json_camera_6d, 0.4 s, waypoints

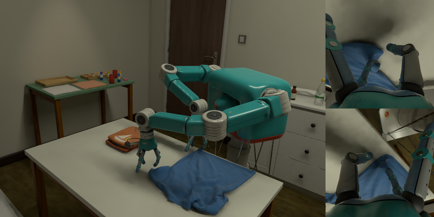R 178 195 1351, 1 96 29, 75 19 -63, 42, tips 0 -28 123, 94 0 110, 0 28 123, -96 0 108. L -60 242 1158, 6 96 28, -89 -8 44, 42, tips 0 28 123, 96 0 108, 0 -28 123, -92 0 112. Base. Camera 655, 3 -94 -33
{"right": {"position": [0.178, 0.195, 1.351], "rotation": [0.658, -0.224, 0.719, 0.753, 0.189, -0.630], "gripper": 0.042, "thumb": [0.000, -0.028, 0.123], "index": [0.094, 0.000, 0.110], "middle": [0.000, 0.028, 0.123], "ring": [-0.096, 0.000, 0.108]}, "left": {"position": [-0.060, 0.242, 1.158], "rotation": [-0.447, 0.279, -0.850, -0.893, -0.078, 0.444], "gripper": 0.042, "thumb": [0.000, 0.028, 0.123], "index": [0.096, 0.000, 0.108], "middle": [0.000, -0.028, 0.123], "ring": [-0.092, 0.000, 0.112]}, "base": [0.000, 0.000, 0.000]}

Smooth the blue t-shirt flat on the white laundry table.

{"right": {"position": [0.177, 0.196, 1.352], "rotation": [0.658, -0.223, 0.719, 0.753, 0.189, -0.630], "gripper": 0.042, "thumb": [0.000, -0.027, 0.123], "index": [0.097, 0.000, 0.108], "middle": [0.000, 0.028, 0.123], "ring": [-0.097, 0.000, 0.108]}, "left": {"position": [-0.061, 0.244, 1.159], "rotation": [-0.447, 0.279, -0.850, -0.892, -0.078, 0.444], "gripper": 0.042, "thumb": [0.000, 0.028, 0.123], "index": [0.096, 0.000, 0.108], "middle": [0.000, -0.028, 0.123], "ring": [-0.096, 0.000, 0.108]}, "base": [0.000, 0.000, 0.001]}
